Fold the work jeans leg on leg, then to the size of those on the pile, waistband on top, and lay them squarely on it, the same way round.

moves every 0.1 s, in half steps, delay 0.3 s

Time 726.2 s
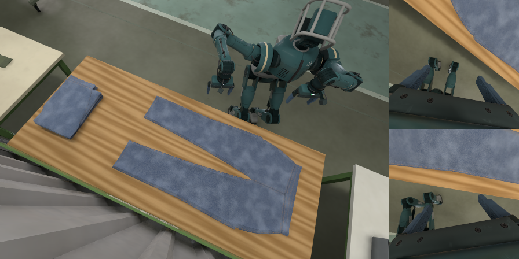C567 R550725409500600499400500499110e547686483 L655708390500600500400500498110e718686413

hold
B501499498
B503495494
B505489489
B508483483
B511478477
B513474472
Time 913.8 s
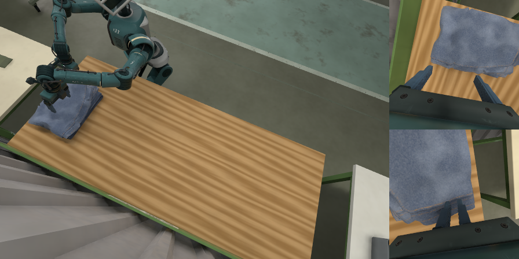C567 R325752441478597491409483537017e320694519 L346720375476597493529514595099e425695400

R517506494
R521502492
R525502491
R526502489
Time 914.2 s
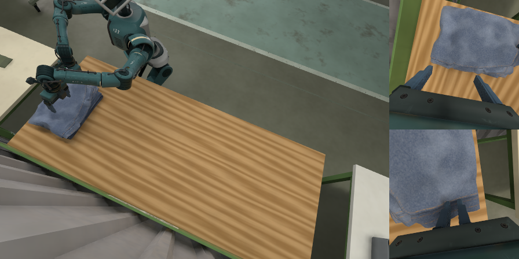C567 R327755440478597491409483538016e321696517 L345720375476597493529514595099e425695400

R526502489
R529502490
R529502490
R529500490
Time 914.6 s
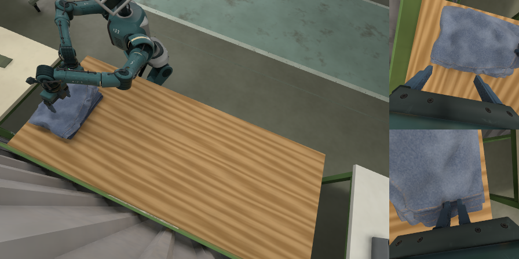C567 R332755438477597491409483538016e323696515 L345720375476597493529514595099e425695400

R529502490
R527502491e518496489
R525502491
R525502491
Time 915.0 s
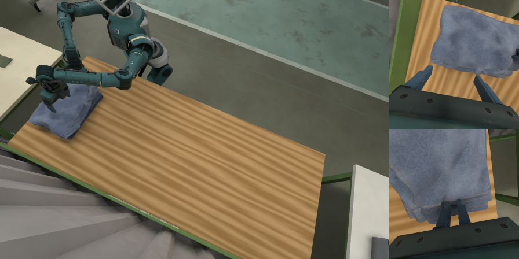C567 R338755436478597491409483538016e326696512 L345720375476597493529514595099e425695400

R525502491
R523502492
R521502492
R521502494
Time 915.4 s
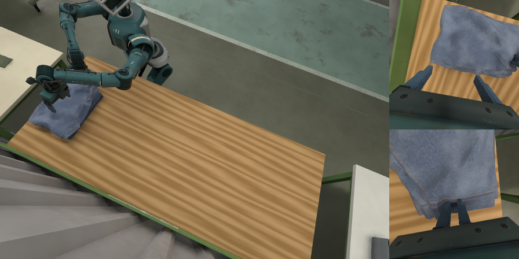C567 R343756434478597491409483538016e330696510 L346720375476597493529514595099e425695400

R519502495
R517502495
hold
hold
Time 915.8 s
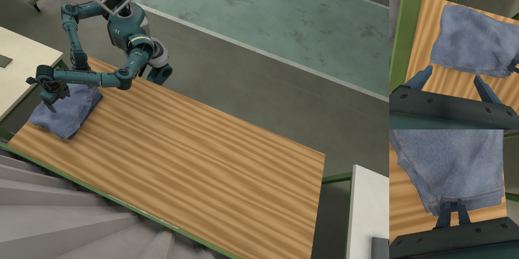C567 R348756433478597491409483538017e333697508 L345720375476597493529514595099e425695400

hold
R502490499500500500503
R504478499500500500507
R506470500
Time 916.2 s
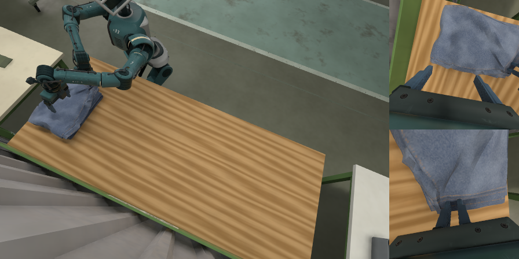C567 R350756432478597491409483538016e334697507 L345720375476597493529514595099e425695400

R507466502500500500505
R505462505
R506462509500500500512e504476509
R505464513498500499500e496474516
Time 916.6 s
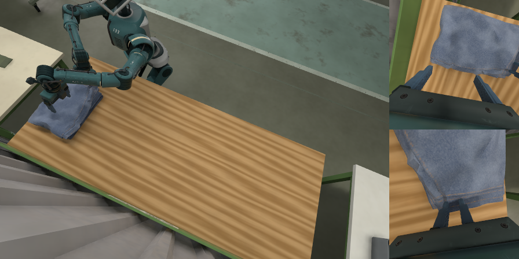C567 R351752432478597491409483538023e335695507 L346720375476597493529514595099e425695400

R506468515495500497518e487478520
R506470521493500496500e476478527
R505472528490498494520e469478533
R503474534490498494500e465478540
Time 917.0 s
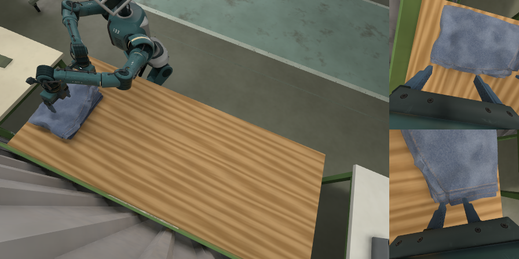C567 R353744434478597490409483538040e335691509 L346720375476597493529514595099e425695400

R502476541490500494520
R501478545492500494500
R501480549492500494518
R499486552492500494500
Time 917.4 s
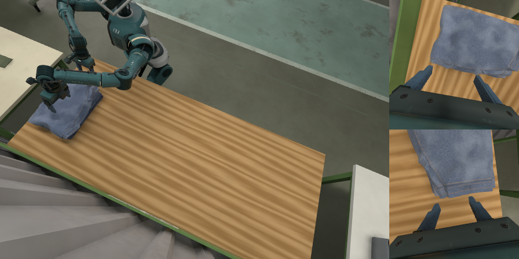C567 R354738440481597483408489538069e329686516 L346720375476597493529514595099e425695400

R499490552493500496512
R498492548495500495500
R497494544495500497506
R498498538495500497500
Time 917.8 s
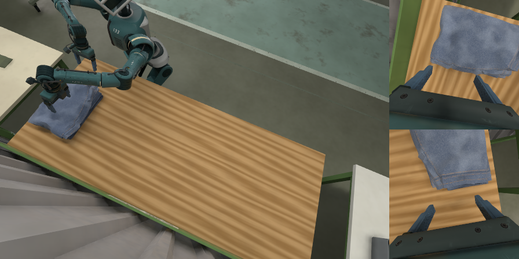C567 R354734452486596476408496538100e319682529 L345720375476597493529514595099e425695400

R500498531497500497500e485494531
R501500518
hold
hold
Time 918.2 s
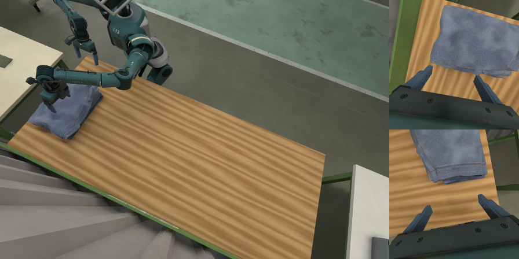C567 R353733460487595472408499538110e315682535 L345720375476597493529514595099e425695400

hold
L510500508500496500500
L520500513502494499503e522498498
L528500520502490499500e531498498
